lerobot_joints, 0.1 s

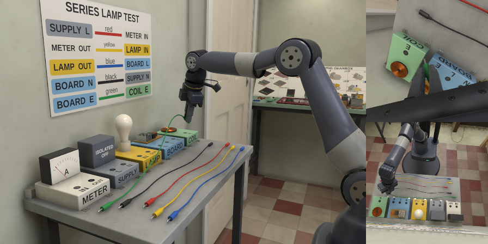R joints 14 38 49 -8 75 -58, 646 -171 125, 27 -20 -94, -67 67 -33, 11. Torso joints 291. Base. Camera 156 805 356, 45 -86 -22, -89 -46 0
{"j1.pos": 13.7, "j2.pos": 38.5, "j3.pos": 48.7, "j4.pos": -7.5, "j5.pos": 74.8, "j6.pos": -58.4, "grip.pos": 10, "t1.pos": 291.2, "forward.pos": 0.0, "left.pos": 0.0, "turn_left.pos": 0.0}

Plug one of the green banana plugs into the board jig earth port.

{"j1.pos": 15.1, "j2.pos": 35.9, "j3.pos": 50.8, "j4.pos": -0.1, "j5.pos": 69.9, "j6.pos": -51.2, "grip.pos": 0, "t1.pos": 291.2, "forward.pos": 0.0, "left.pos": 0.1, "turn_left.pos": 0.0}
